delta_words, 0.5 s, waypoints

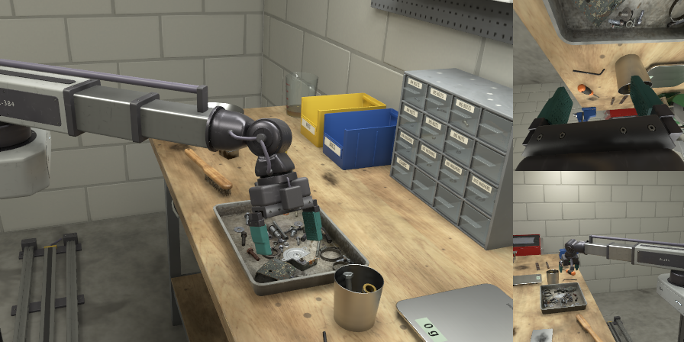R 69 493 804, 21 90 -38, 87 0 49, 94. Base. Camera 621, 1 41 91, 100 -2 0

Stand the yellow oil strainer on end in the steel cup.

done
